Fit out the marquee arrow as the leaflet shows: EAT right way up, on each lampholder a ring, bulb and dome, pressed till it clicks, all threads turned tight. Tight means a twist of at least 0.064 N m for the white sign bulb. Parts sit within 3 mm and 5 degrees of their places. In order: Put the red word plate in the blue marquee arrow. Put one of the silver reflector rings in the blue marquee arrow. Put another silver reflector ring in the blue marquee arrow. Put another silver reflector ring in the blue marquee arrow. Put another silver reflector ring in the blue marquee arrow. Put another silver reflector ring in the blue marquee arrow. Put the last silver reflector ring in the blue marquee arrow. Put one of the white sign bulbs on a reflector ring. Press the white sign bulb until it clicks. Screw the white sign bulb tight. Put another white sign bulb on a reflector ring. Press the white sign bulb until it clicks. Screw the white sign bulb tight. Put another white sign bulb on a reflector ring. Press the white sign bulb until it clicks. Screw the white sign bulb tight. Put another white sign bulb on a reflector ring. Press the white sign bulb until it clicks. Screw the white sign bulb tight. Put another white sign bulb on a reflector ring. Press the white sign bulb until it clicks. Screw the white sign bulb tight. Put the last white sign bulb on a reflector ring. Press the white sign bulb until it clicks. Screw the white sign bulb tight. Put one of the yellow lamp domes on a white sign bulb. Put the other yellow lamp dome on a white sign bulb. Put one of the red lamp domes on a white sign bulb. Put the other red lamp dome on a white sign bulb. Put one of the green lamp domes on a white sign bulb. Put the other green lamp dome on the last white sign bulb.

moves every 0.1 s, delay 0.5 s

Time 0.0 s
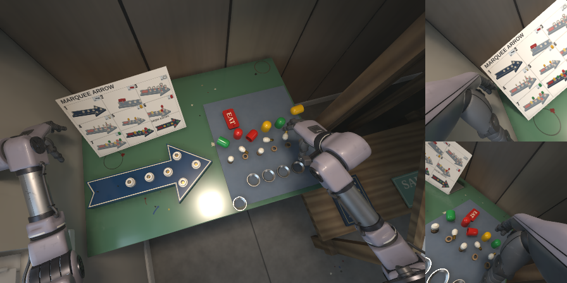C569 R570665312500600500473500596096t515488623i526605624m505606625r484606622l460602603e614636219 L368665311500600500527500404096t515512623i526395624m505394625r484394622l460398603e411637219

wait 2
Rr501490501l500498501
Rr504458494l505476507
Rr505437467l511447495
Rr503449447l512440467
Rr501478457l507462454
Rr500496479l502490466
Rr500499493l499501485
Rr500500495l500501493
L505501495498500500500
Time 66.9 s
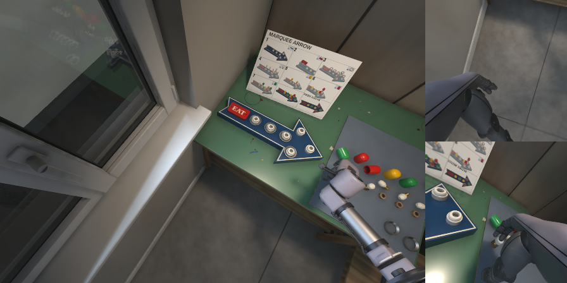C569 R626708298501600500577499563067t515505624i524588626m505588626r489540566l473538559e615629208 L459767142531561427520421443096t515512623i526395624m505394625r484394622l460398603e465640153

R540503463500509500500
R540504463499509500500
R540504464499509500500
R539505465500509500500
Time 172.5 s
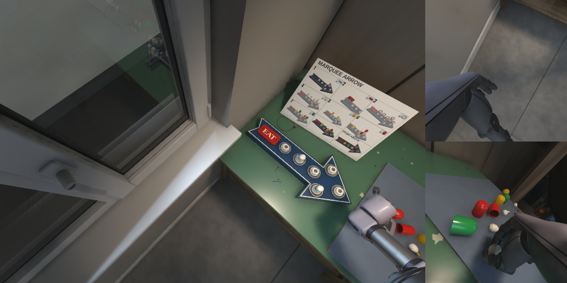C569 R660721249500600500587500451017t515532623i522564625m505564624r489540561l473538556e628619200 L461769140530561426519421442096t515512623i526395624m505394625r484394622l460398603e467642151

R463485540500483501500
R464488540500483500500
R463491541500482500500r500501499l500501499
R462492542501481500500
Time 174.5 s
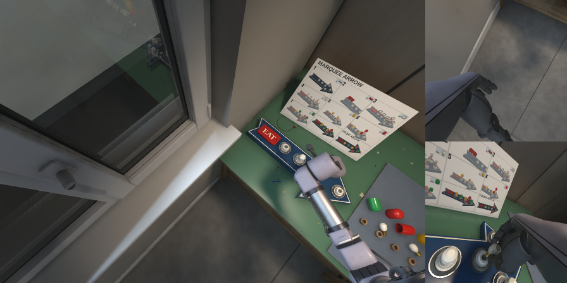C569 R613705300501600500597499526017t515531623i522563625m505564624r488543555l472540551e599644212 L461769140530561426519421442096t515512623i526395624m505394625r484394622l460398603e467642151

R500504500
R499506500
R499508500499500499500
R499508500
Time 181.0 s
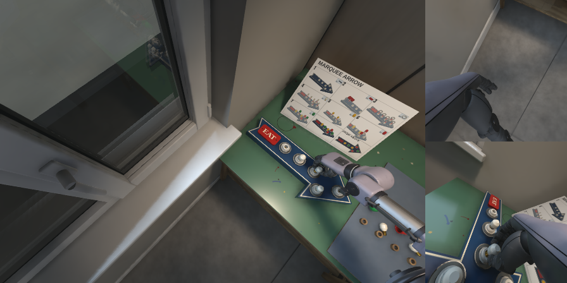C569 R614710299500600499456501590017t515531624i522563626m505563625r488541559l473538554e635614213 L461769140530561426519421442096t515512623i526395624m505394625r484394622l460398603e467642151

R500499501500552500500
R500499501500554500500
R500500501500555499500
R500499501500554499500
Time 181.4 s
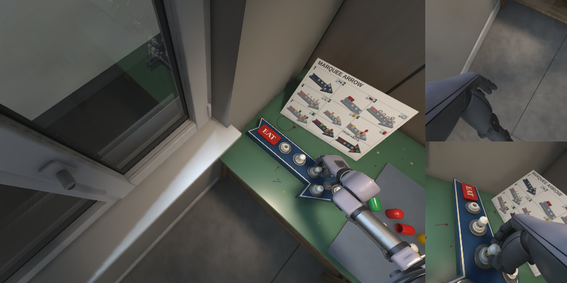C569 R613710299499600499507501600017t514530624i522563626m505563625r488542557l473539552e625624204 L462769140530561426519421442096t515512623i526395624m505394625r484394622l460398603e467642151

R500499501499554499500
R501499501499554499500
R501499501499554499500
R501499501499554500500t502510498i500495499m500497499
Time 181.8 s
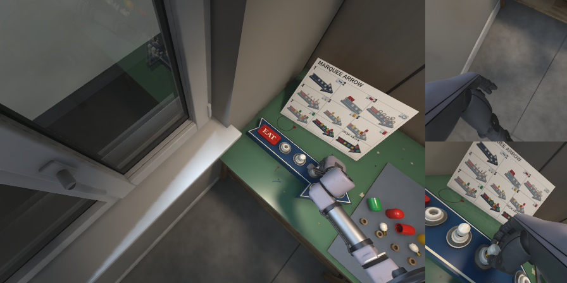C569 R614710300498600500574501568017t514530624i522563626m505562625r488543556l472540551e608638204 L461769140530561426520421442096t515512623i526395624m505394625r484394622l460398603e467642151

R501499501499554500500t501502500i500499500m500499500
R501499501499546500500t501500500i500501500m500501500
R500499501499525500500t501500500i500501500
Rt500500499i500501500m500501500
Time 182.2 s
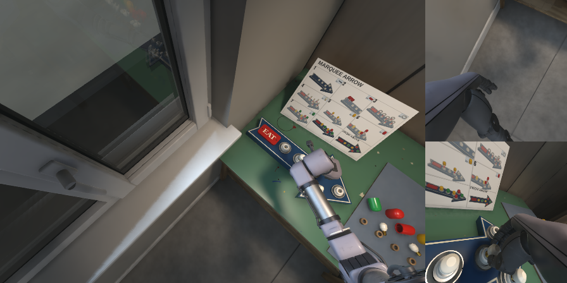C569 R614710300499600501600501496017t514530624i522562626m505562625r488543556l472540551e594647219 L461769140530561426520421442096t515512623i526395624m505394625r484394622l460398603e467642151

R500500500499501500500t500499500i500501500
Rt500496500i500505500m500504500
Rt501493500i501508500m500508500r500498504l500499503
Rt501495500r500499505l500499504
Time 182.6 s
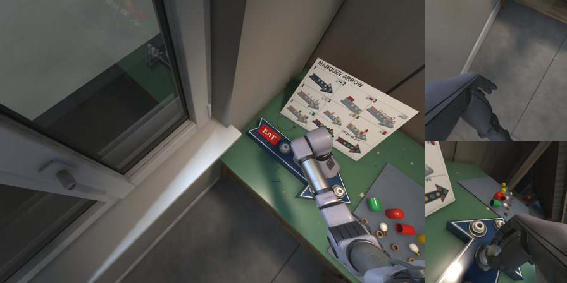C569 R614710300500600501570501428020t514528624i522563626m505563625r488543556l472540551e592647237 L461769140530561427519421442096t515512623i526395624m505394625r484394622l460398603e467642151

Rt500498500i500503499m500504500r500500506l500499505
R500500500500492500500r500499506l500499505
R500500500500472500500l500499504
R499500500500455500500r500499503l500499503
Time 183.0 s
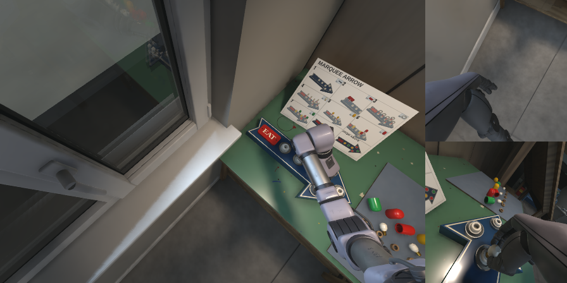C569 R614710300500600500565500424023t514527624i522565626m505565625r488543556l472540551e591646239 L461769140530561426519421442096t515512623i526395624m505394625r484394622l460398603e467642151

R499501499500449500500
R500500499501448500500r500500501
R500500499501446500500
R499500499501447500500
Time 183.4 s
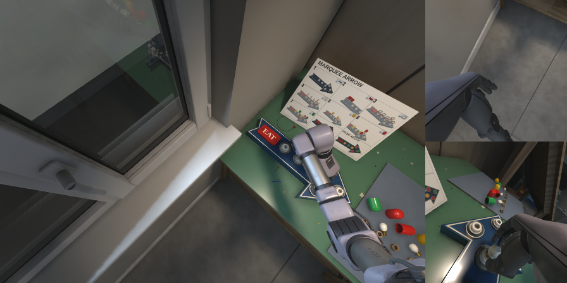C569 R614710300500600500568500427034t515522624i523571625m505572625r488541562l473538556e591647238 L462769140530561427519421442096t515512623i526395624m505394625r484394622l460398603e467642151

R499500500501447500500
R500499500501447500500
R500499499501446500500
R500499499501446501500
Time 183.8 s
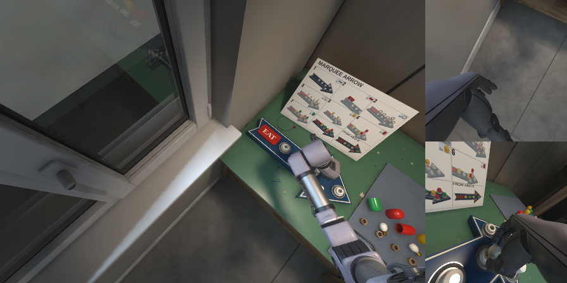C569 R614710300499600500599501490034t515522624i523571625m505572625r489540565l473538559e593648222 L461769140530561426519421442096t515512623i526395624m505394625r484394622l460398603e467642151

R500499499501447502500
R500499500501449501500
R500499500501456501500
R500499500500461501500
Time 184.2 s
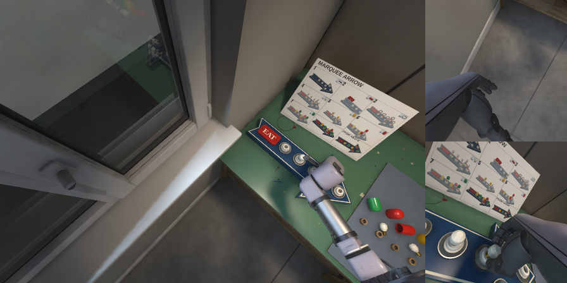C569 R614710300500600499578500563034t514522624i523571625m505572625r489540566l473538559e606640206 L461769140530561426519421442096t515512623i526395624m505394625r484394622l460398603e467642151

R501499500500464501500
R502499500500466501500
R501499500500468501500
R500499500499469500500
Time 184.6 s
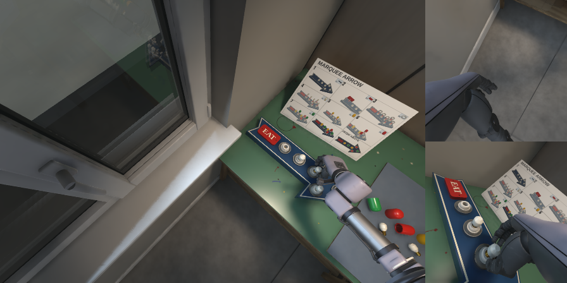C569 R613710299501600499512501599034t514522624i523571625m505572625r489540566l473538559e623626203 L462769140530561426519421442096t515512623i526395624m505394625r484394622l460398603e467642151

R500500500499466500500
R500499501499464501500
R499498501499462501500t501502500i500499500m500498500
R499498501499455501500t501505500i500496500m500495500
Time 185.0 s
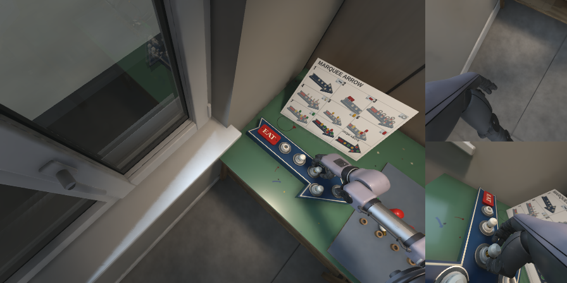C569 R614710299500600500458500591034t514522624i523571625m505572625r489540566l473538559e634615212 L461769140530561426519421442096t515512623i526395624m505394625r484394622l460398603e467642151

R500499501499450501500t500509500i499492500m500491500
R500499501499447501500t500504500i499491500m500495500
R500499500499457500500t500504500i500496500m500495500
R500499500499495500500t500501500i500501500m500501500
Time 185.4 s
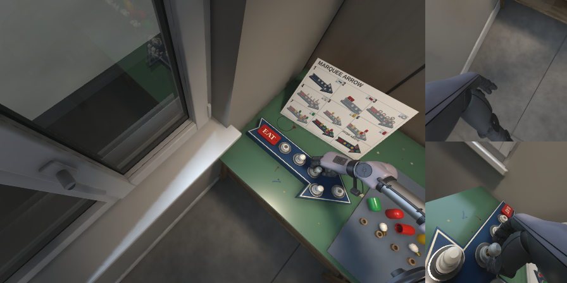C569 R614710299501600500420501561034t514522624i523571625m505572625r489540566l473538559e637611223 L462769140530561427519421442096t515512623i526395624m505394625r484394622l460398603e467642151

R500500499499533500500t500506498i500498499m500497499
R501500498499550500500t501513496i500494498m500495497r500500497l500500498
R499500499500552500500t502516495i499491498m500492497
R499499500500546500500m500492497r500500497l500500497
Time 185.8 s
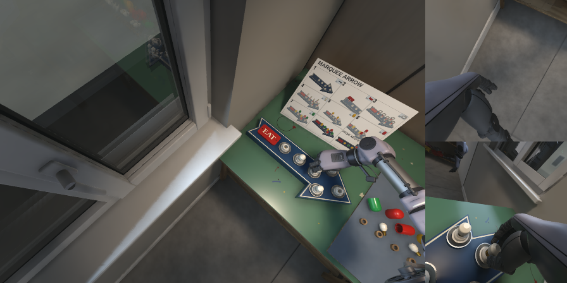C569 R614710299500600501400500494021t515529624i522565625m505565625r489540566l473538559e628621235 L461769140530561427519421442096t515512623i526395624m505394625r484394622l460398603e467642151

R500499500500541501500r500500497
R500500500501537501500l500500498
R500500500501534500500r500500497l500500498
R499499500501532500500r500501497l500500498
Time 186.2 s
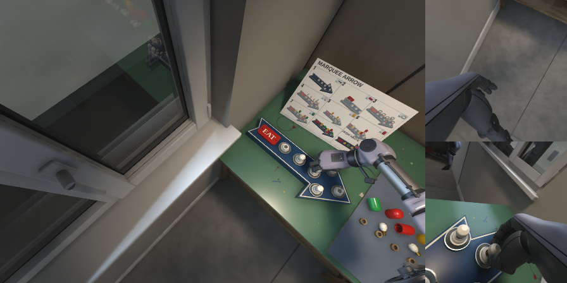C569 R614710299501600500402501521019t514531624i522565625m505564625r489540565l473538559e632617231 L462769140530561426519421442096t515512623i526395624m505394625r484394622l460398603e467642151

R499499500501532500500
R499499501501533500500i499491497r500501497l500501498
R499499501501535500500
R499499501501536500500
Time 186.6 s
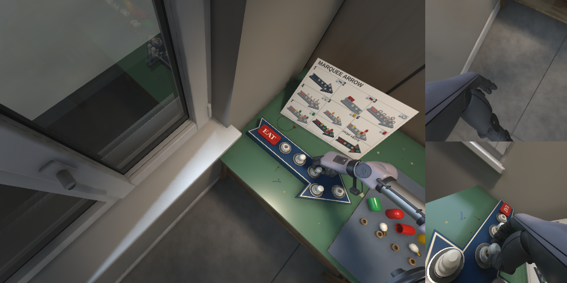C569 R614710299500600499432501573017t515531624i522564625m505563625r489540561l473538556e637611220 L461769140530561426519421442096t515512623i526395624m505394625r484394622l460398603e467642151

R499500501501541499500r500501499l500501498
R499500502501549499500
R500499502501552500500
R500499502501553500500
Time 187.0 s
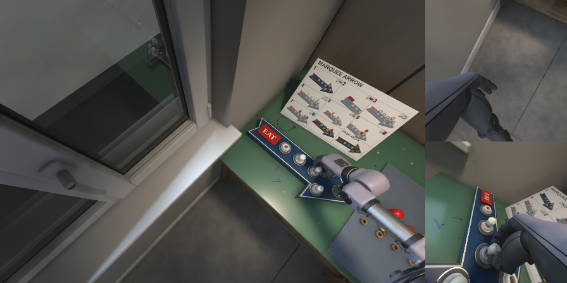C569 R614710299500600499474501596017t515531624i522564625m505563625r488541558l473538554e631618208 L461769140530561426519421442096t515512623i526395624m505394625r484394622l460398603e467642151

R500499502500553499500
R501499502499553499500
R501499502499553499500
R501499502500555499500
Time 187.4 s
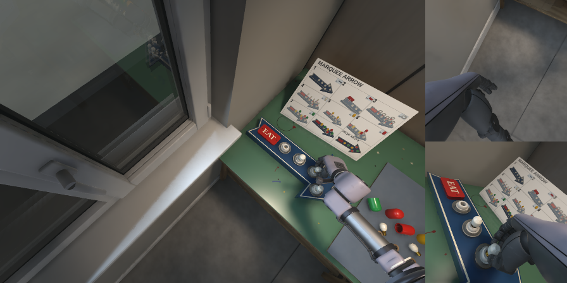C569 R613710299500600499534501594017t515531624i522564625m505563625r488542556l472539551e619630202 L461769140530561426519421442096t515512623i526395624m505394625r484394622l460398603e467642151

R501499501500554499500
R501499501499553499500t502513496i500494498m500495498l500501500
R501499501499554500500t501506498i500498499m500498499
R501499501499553500500t500499500i500501500m500501500l500499500
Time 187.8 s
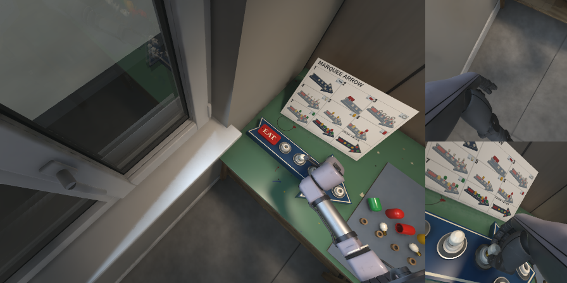C569 R614710300499600500590501544017t515530624i522563625m505562625r488543556l472539551e602643209 L461769140530561426520421442096t515512623i526395624m505394625r484394622l460398603e467642151

R501499501499535499500l500499500
R501498501499515499500t500499500i500501500m500501500
R500499500499504500500i500501500
Rt500498500i500502500m500502500
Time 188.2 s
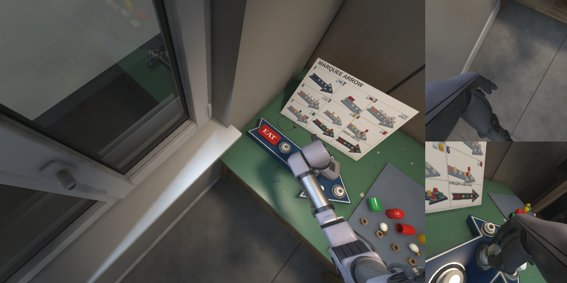C569 R614711300499600501594501467017t514530624i522563625m505562625r488543556l472539551e591648227 L461769140530561427520421442096t515512623i526395624m505394625r484394622l460398603e467642151

Rt501494500i501505500m500506500r500499502l500500502
Rt501495500m500507500r500499505l500499505
Ri500504500m500505500r500497506
R500500500500498500500m500502500r500498506l500499505
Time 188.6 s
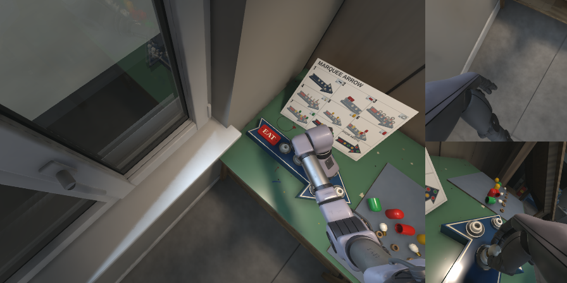C569 R614710300500600501565500424021t514528624i522565625m505564625r488543556l472539551e591647239 L461769140530561427519421442096t515512623i526395624m505394625r484394622l460398603e467642151

R500500500500482500500r500499505l500499504
R500501499500462500500
R499501498500450500500r500500502
R499500499500447500500r500500501
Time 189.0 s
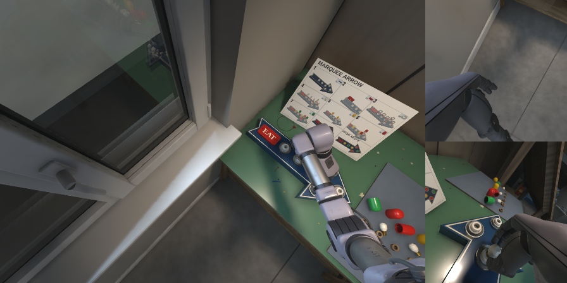C569 R614710300500600500565500424031t515524624i522569625m505570625r488542558l473539553e591646240 L461769140530561426519421442096t515512623i526395624m505394625r484394622l460398603e467642151

R500500500500446500500
R500500499501446500500
R500500499501447500500
R500500499501447500500
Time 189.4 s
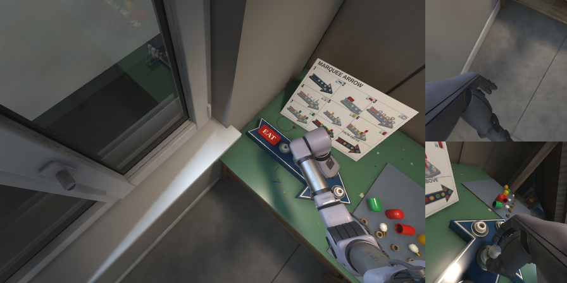C569 R614710300500600500583500444033t515523624i523571625m505572625r489540565l473537559e590648233 L461769140530561427519421442096t515512623i526395624m505394625r484394622l460398603e467642151

R500499500501447500500
R500499499501447501500
R500499499500447501500
R500499499500446501500
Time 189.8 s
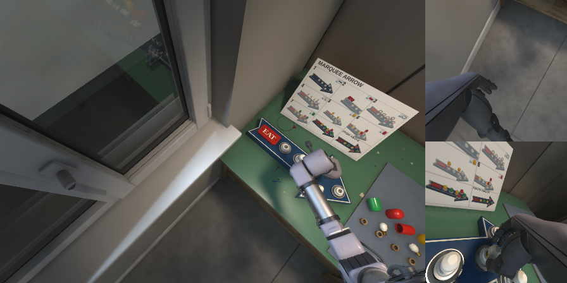C569 R614710300500600500598500519033t515523624i523571625m505572625r489540566l473537559e596646215 L461769140530561426519421442096t515512623i526395624m505394625r484394622l460398603e467642151

R500499500501452501500
R500499500501460501500
R500500499500463501500
R501500500500466501500
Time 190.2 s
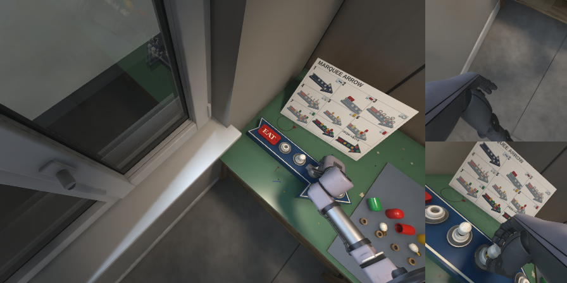C569 R614710300500600499557500582033t515523624i523571625m505572625r489540566l473537559e612635203 L461769140530561426519421442096t515512623i526395624m505394625r484394622l460398603e467642151

R502499500500468501500
R501499500499469500500
R501499500499468500500
R500499500499466501500
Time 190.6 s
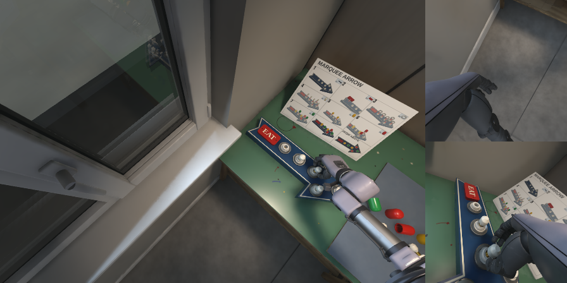C569 R613710299501600500490500599033t515523624i523571625m505572625r489540566l473537559e627622205 L461769140530561426519421442096t515512623i526395624m505394625r484394622l460398603e467642151

R500498501500463501500t500499500i500501500
R499498501500458501500t500502500i500498500m500497500
R499499501499452501500t500506500i499494500m500493500
R499499501499448501500t500509500i499491500m500490500
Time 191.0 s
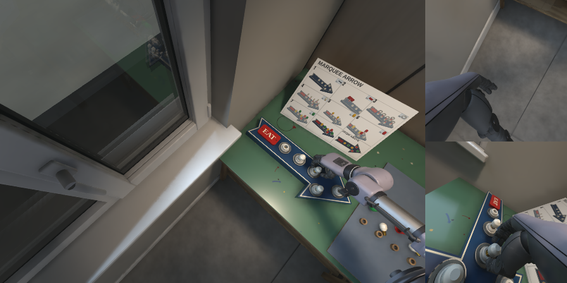C569 R614711299501600500444501583033t515523624i523571625m505572625r489540566l473537559e635613216 L462769140530561426519421442096t515512623i526395624m505394625r484394622l460398603e467642151

R500499501499447500500t500501500i500501500m500499500
R500499500499474500500t501507499i500498500m500497499r500500499l500501499
R500500499498515500500t501512497i500495499m500496498r500500497l500500498
R501501498498543500500t501517495i499491498m500492497l500500497
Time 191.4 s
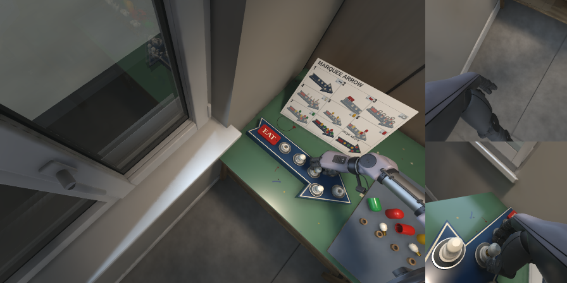C569 R614710299501600501409501542033t515523624i523571625m505571625r489540566l473537559e635613227 L462769140530561427519421442096t515512623i526395624m505394625r484394622l460398603e467642151

R500500498500552500500t502514496r500500497
R499500498500549500500t503514496i499491498m500493498r500500497l500500498
R499500499500542501500l500500498
R499501499501539500500r500500497l500500498
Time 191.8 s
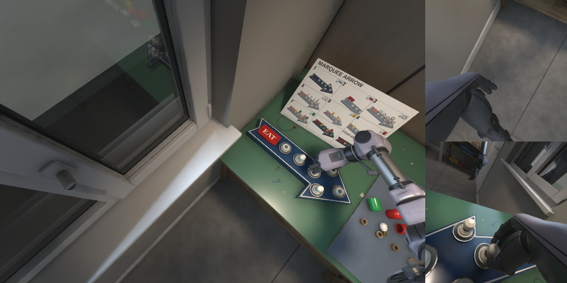C569 R614710300500600501402500481023t515528624i522567625m505565625r489540565l473537559e626624237 L461769140530561427520421442096t515512623i526395624m505394625r484394622l460398603e467642151

R499501499501536500500r500501497l500501498
R499500499501533501500
R498500499501531501500r500501498l500501498
R498500500501531500500
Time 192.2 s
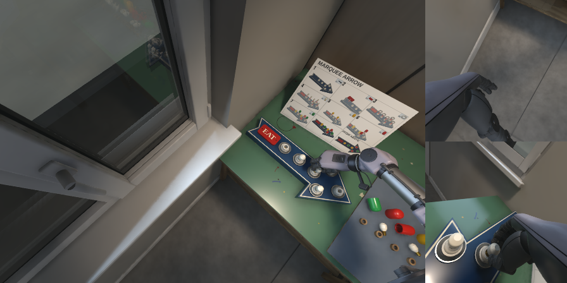C569 R614710299501600499411501547017t514531623i522565625m505562624r489540562l473537556e636613226 L462769140530561426519421442096t515512623i526395624m505394625r484394622l460398603e467642151

R498500500501534500500
R498500500501536500500t503514496r500501499l500501499
R498501501501539499500
R498501501500544499500
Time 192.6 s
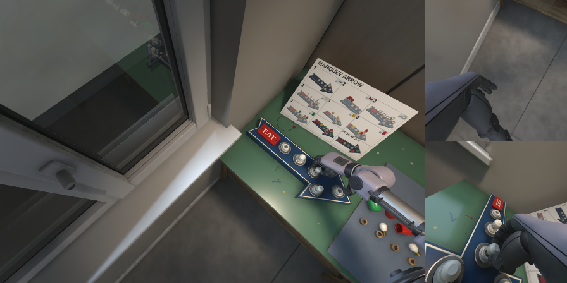C569 R614710299500600499448501585017t514531624i522565625m505562624r488541558l473538553e635613215 L461769140530561426519421442096t515512623i526395624m505394625r484394622l460398603e467642151

R498500502501550500500
R499500502501553500500
R499500502500554499500
R499500502500553499500
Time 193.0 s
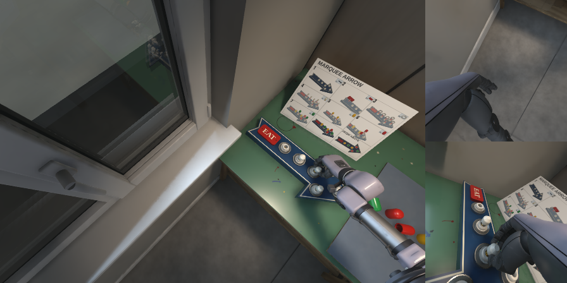C569 R614710299499600499494501600017t514531624i522565625m505562625r488541557l473539552e627622205 L462769140530561426519421442096t515512623i526395624m505394625r484394622l460398603e467642151

R500500502500553499500
R500500503500554499500
R500500503500552499500t504516495m500496498r500501499l500501499
R501500503499553500500
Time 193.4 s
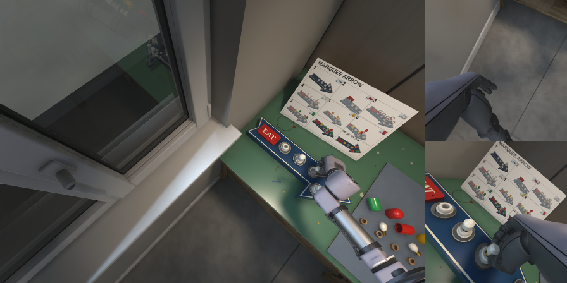C569 R614710299499600500560501580017t514531624i522564625m505561624r488542556l472539551e612635203 L461769140530561426519421442096t515512623i526395624m505394625r484394622l460398603e467642151

R501500502499553500500t503509498i500496499m500497499
R501500502499554499500t500502500i500499500m500499500r500499501l500499501
R502500502499545499500t500499500i500501500m500501500
R502499502499525500500
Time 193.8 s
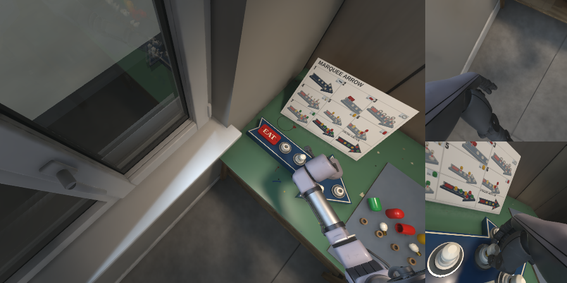C569 R614711299499600501599501514017t514530624i522564625m505561624r488542556l472539551e596646215 L461769140530561426520421442096t515512623i526395624m505394625r484394622l460398603e467642151

R501499501499508500500t501499500i500501500m500501500
Ri500502500
R500500501500500500500t500497500i500504500m500504500
Rt501494500i501506500m500508500r500499504l500499503
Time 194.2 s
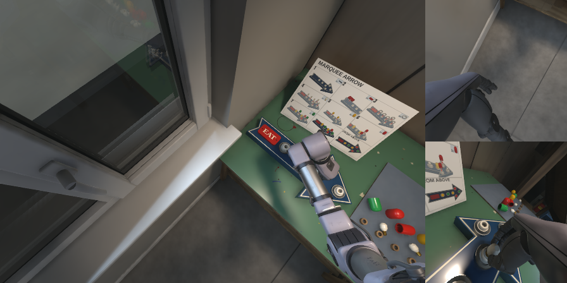C569 R614711299500600501580501440018t514530624i522564625m505562624r488543555l472540551e591648234 L461769140530561427520421442096t515512623i526395624m505394625r484394622l460398603e467642151

Rt501495500m500509500r500499505l500499505
Rm500504501r500498506l500498505
R500500500500492500500r500499506l500499505
R500500500500472500500
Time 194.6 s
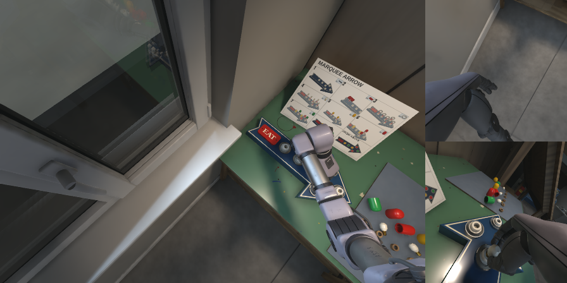C569 R614711300500600500565500424022t514528624i522565625m505564625r488542556l472539552e591646240 L461769140530561426519421442096t515512623i526395624m505394625r484394622l460398603e467642151

R499501499500455500500
R499501498500449500500
R499500499500448500500r500500501
R500500500501447500500
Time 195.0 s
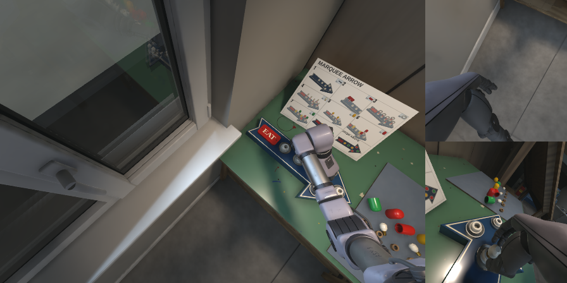C569 R614711300500600500565500424034t515522624i523571625m505572625r489540561l473538556e591646240 L461769140530561426519421442096t515512623i526395624m505394625r484394622l460398603e467642151

R500500499501446500500
R500500499501447500500
R500499500501447500500
R500499500501447501500
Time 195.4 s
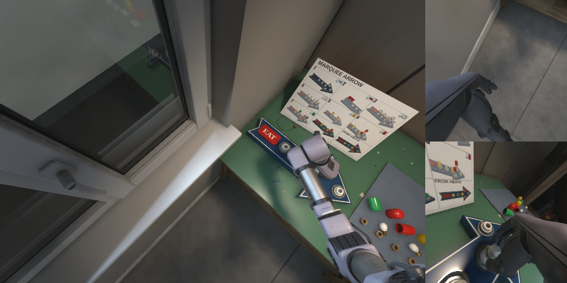C569 R614711300500600500595500470034t515522624i523571625m505571626r489540565l473537559e591648227 L461769140530561426519421442096t515512623i526395624m505394625r484394622l460398603e467642151

R500499499501447501500
R500499499501448501500
R500500499500450501500
R501499500500455501500
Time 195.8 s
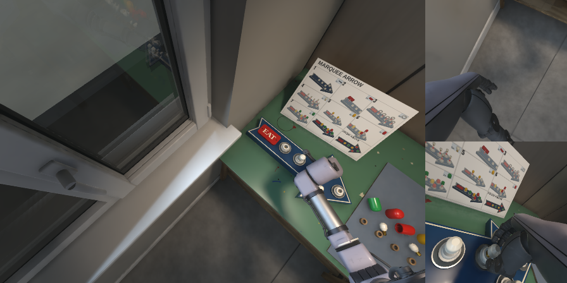C569 R614711300500600499589500546034t515522624i523571625m505571626r489540566l473537559e601643209 L461769140530561426519421442096t515512623i526395624m505394625r484394622l460398603e467642151

R501499500501461501500
R501499500500465501500
R501500500500467501500
R501500500500468501500
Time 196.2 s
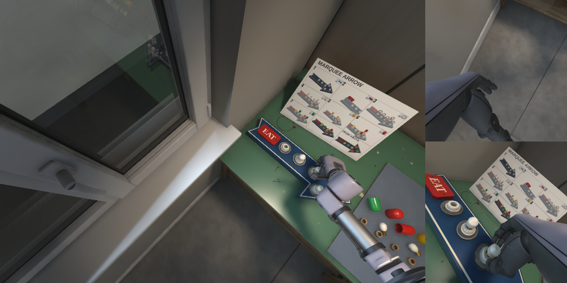C569 R613711299501600499532500595034t515522624i523571625m505571626r489540566l473537559e618630202 L462769140530561426519421442096t515512623i526395624m505394625r484394622l460398603e467642151

R501499500499468500500
R500498500499466500500
R500498501499465501500
R499498501499463501500t500502500i500498500m500497500
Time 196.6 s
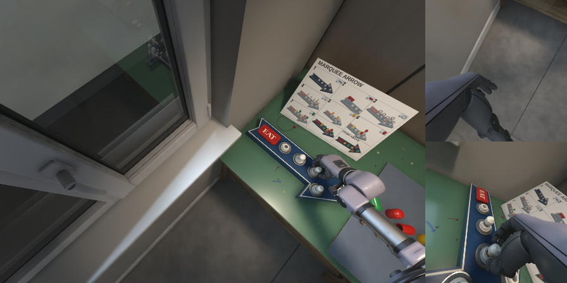C569 R613711299501600500471500596034t515522624i523571625m505571626r489540566l473537559e630619208 L461769140530561426519421442096t515512623i526395624m505394625r484394622l460398603e467642151

R499499501499456501500t500505500i499494500m500494500
R500499501499450501500t500509500i499491500
R500499501499448501500t500504500i499494500m500494500
R500499500499458501500t500504500i499495500m500494500
